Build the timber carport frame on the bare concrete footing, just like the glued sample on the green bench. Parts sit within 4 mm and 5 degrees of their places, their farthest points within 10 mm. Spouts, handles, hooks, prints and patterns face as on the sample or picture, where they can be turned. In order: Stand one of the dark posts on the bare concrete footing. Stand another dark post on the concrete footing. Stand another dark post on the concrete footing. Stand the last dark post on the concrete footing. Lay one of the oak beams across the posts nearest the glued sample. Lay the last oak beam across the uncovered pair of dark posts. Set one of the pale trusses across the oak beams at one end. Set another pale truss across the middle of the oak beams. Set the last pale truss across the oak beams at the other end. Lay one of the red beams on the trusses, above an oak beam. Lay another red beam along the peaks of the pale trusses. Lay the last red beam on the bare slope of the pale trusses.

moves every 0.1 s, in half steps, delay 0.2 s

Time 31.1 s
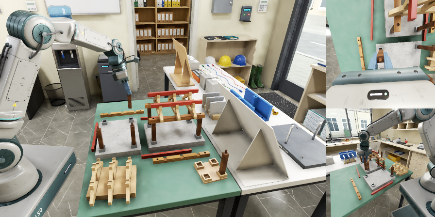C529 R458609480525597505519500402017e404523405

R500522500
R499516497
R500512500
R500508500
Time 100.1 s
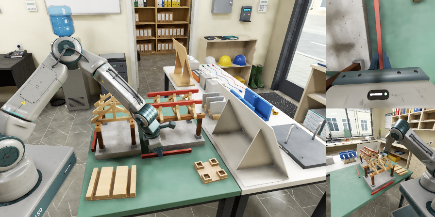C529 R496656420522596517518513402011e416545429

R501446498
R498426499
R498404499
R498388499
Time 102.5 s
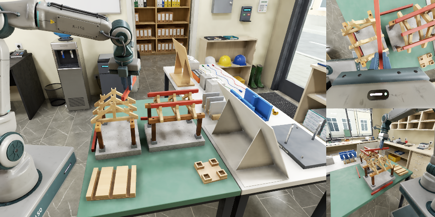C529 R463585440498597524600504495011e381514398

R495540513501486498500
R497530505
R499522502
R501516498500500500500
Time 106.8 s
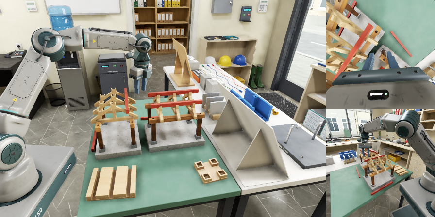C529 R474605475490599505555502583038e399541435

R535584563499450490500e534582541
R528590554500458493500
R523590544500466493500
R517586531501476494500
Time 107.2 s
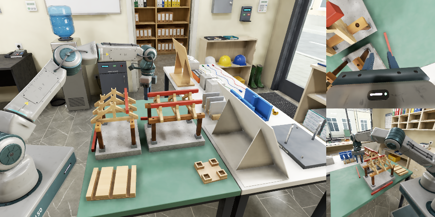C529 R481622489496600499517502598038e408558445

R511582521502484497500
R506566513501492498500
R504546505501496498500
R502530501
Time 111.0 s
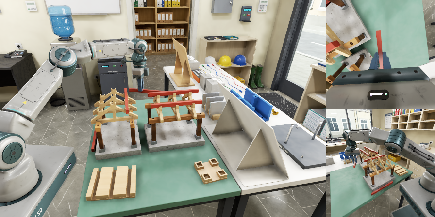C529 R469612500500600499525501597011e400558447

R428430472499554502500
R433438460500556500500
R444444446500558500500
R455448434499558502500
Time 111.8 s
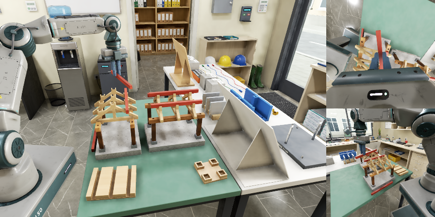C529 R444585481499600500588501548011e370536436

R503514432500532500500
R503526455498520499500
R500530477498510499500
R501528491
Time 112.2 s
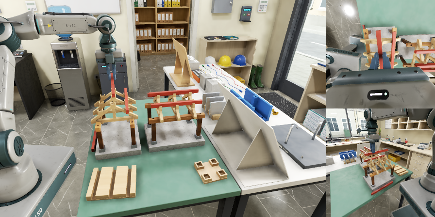C529 R442585464499600501598501520011e363529428

R501522498
R500516500
R500510500
R500506500
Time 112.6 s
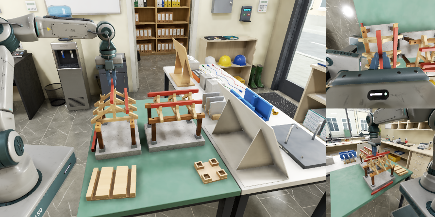C529 R442591462499600501599501517011e361530428

R500504500
hold
hold
hold
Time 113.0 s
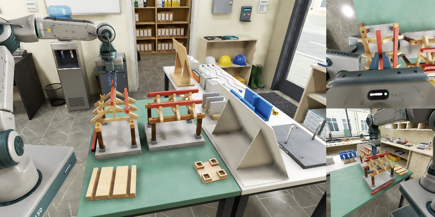C529 R442592462499600501598501517011e361530429

R500504500
R502510501498500499500
R502514501
R500514500
R498510499
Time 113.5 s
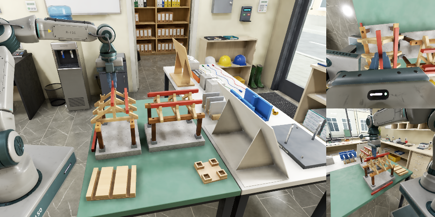C529 R443594462500600500598500517011e361531429

R498508499
R500508500
R500508500
R500508500
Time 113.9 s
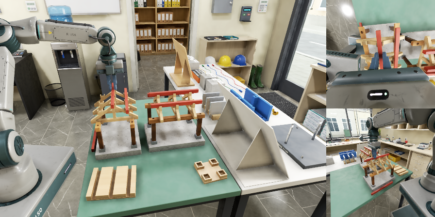C529 R442596462500600500598500517011e361531430

R500508500
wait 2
R500504500
R502502501
hold
R500502500
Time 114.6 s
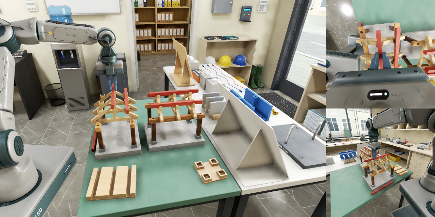C529 R442597462500600499598500517011e361531430

hold
hold
R500502500502500501527
hold
hold
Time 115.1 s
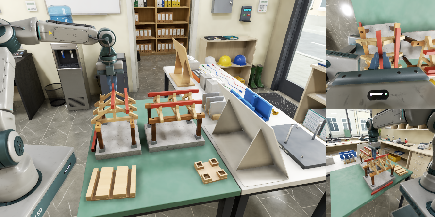C529 R442597462500600499598500517011e361531430

R500500500500500500500
hold
hold
Re505492491
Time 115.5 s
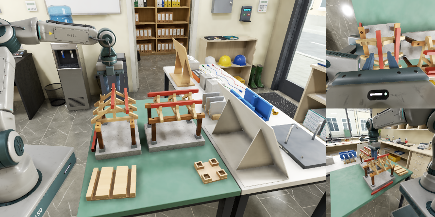C529 R442597463499600500598501517038e361531430

Re514480476
Re520470463
Re523470460
R500498500e524472463
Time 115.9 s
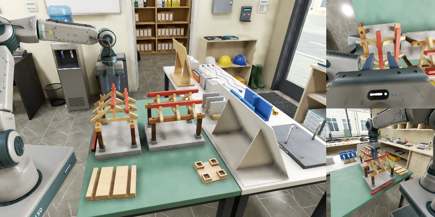C529 R442597463499600500598501517038e362529428

R500484500e517480471
R500468500
R491456504498500499500
R479452511496500500500
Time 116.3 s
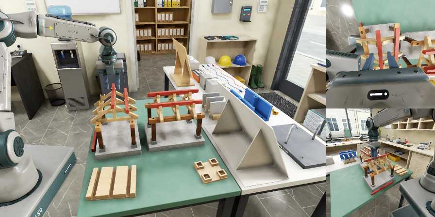C529 R443595463499600500598501517038e367524420

R464466521493500500500
R449490530489500498500
R433518539486500496500
R421538546483500497500e460522525
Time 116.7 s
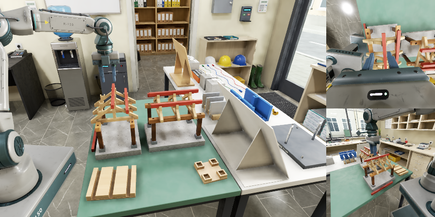C529 R437587466500600496598501517038e365523419

R425554544485500498500e478514517
R437562539487500499500e495506509
R447570531489500498500e501508514
R453578528491500499490e497516521
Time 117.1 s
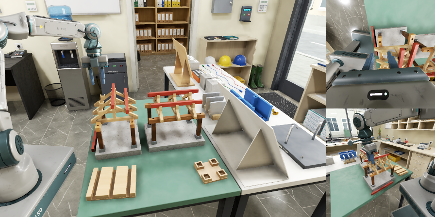C529 R421596475502599484598500517038e357527423

R461590523491500499500e493526531
R471600518494500499500e493530535
R478608513e494534538
R485612510498500499500e493540543
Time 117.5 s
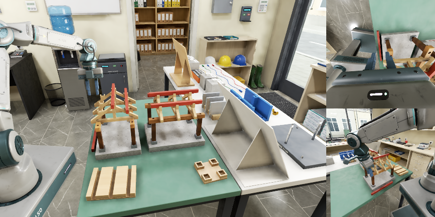C529 R412614481503597476599501517028e356530428

R491608507e489548547
R496598502e489546542
R498574499
R500552500e495528525
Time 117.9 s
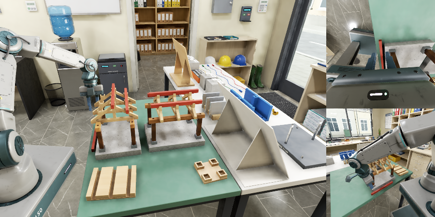C529 R409638483504597475599500517028e355539437

R502534501e493522519
R500522500e496516511
R500510500
hold
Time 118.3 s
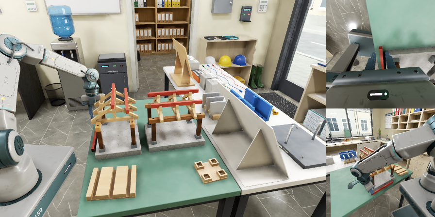C529 R409649483504597475599500517028e353546443

R500500500
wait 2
R501506498
R502514497
R502522497
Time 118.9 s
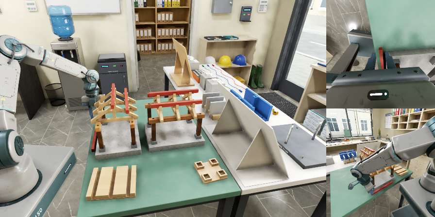C529 R409650483504597475599500517028e353547444

R501526498
R498526499
R498522499e493518512
R500514500
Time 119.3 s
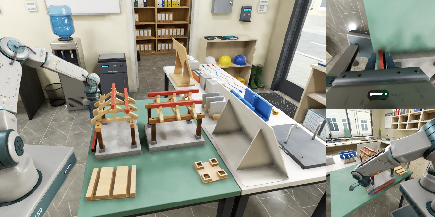C529 R409655482504597475599500517028e353549445

hold
R500502500
R500500500500500500472
hold
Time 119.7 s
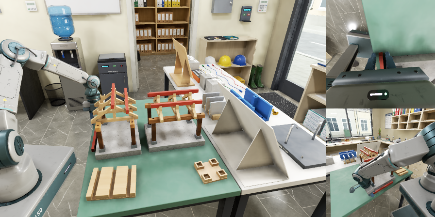C529 R409657482504597475599500517028e352552447

hold
hold
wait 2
R501486498e507488492
R501470498e506478485
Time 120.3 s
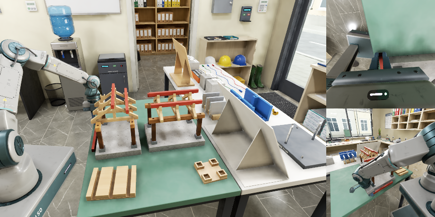C529 R409657482504597475599500517011e352552447

R499446497e502470478
R498424499e505458468
R500402500e508448458
R504384498e512444452
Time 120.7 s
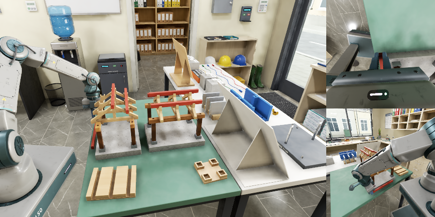C529 R409651482504597475599500517011e353547444

R505376496e513446450
R509378493e513454454
R517382491e515464460
R525390489e519470467
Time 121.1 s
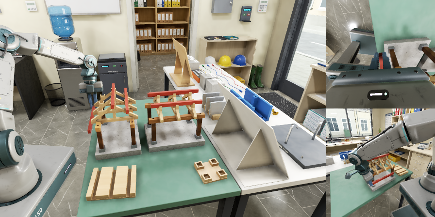C529 R410627482504597476599500517011e355536434

R537410485
R545430483
R549452480
R549468480
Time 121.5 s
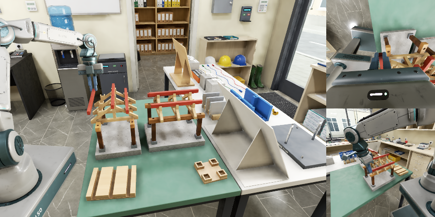C529 R415604480504597475598500517011e359528426

R538488483
R527502490
R512512495
R503514499
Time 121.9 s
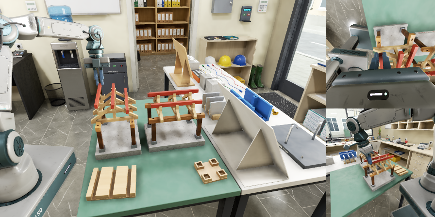C529 R425596476504597475599501517011e364527425

R500512500
R500508500
hold
R500502500
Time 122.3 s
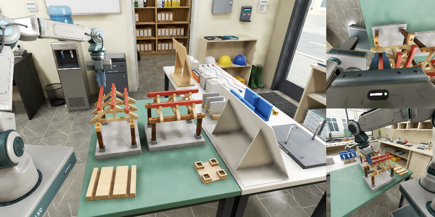C529 R426599475504597475599500517011e364528426

hold
hold
R498504499
R497510501
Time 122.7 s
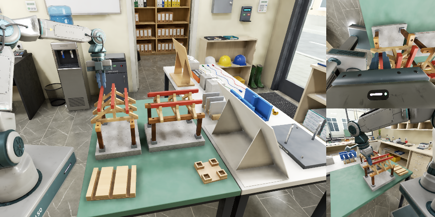C529 R426600475504597475599500517011e364528427

R499512502
R499512502
R500512500
R500510500
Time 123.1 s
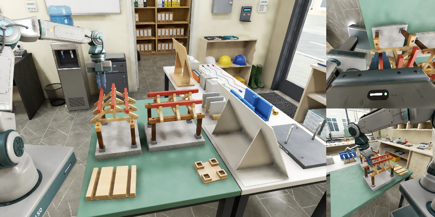C529 R426602476504597475599500517011e364529427

R500508500
R501508498
R499508497
R498506499
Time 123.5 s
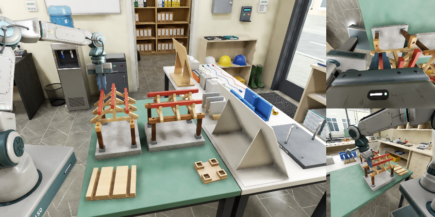C529 R426604476504597475599500517011e364529428

hold
hold
R500500500500500500527
hold
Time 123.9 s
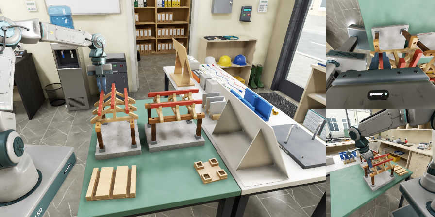C529 R426605476504597475599500517011e364529428

hold
hold
hold
hold
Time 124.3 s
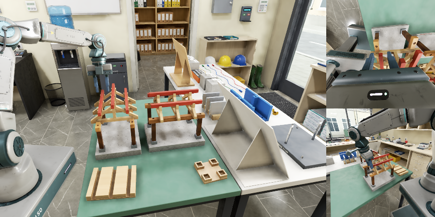C529 R426605476504597475599500517038e364530428

R500488500
R501474498
R499458497
R497446494
R491438483e504476465
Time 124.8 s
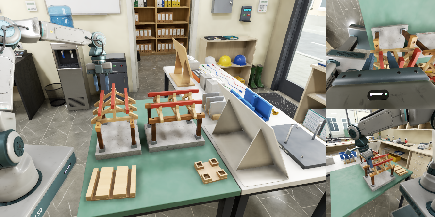C529 R426602476504597475599500517038e364529427

R487434471500500500532
R482436459
R477446456e507462432
R482462464e512468440
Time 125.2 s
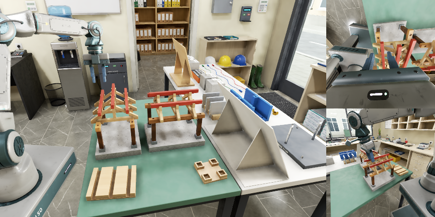C529 R424590472504597475598500517043e364524421

R492476474
R494490490
hold
hold
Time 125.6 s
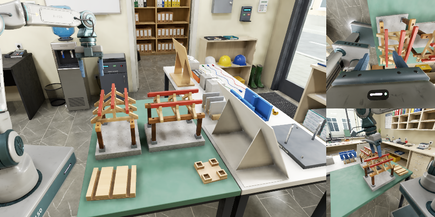C529 R421581465504597475598500517070e365518409

hold
hold
hold
hold
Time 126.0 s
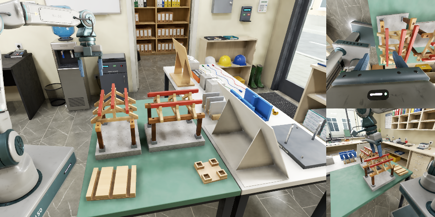C529 R421580465504597475598500517070e365518409

hold
hold
hold
hold
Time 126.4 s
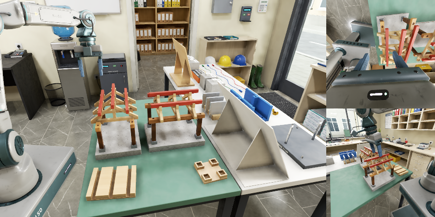C529 R420580465504597475598500517070e365518409

done
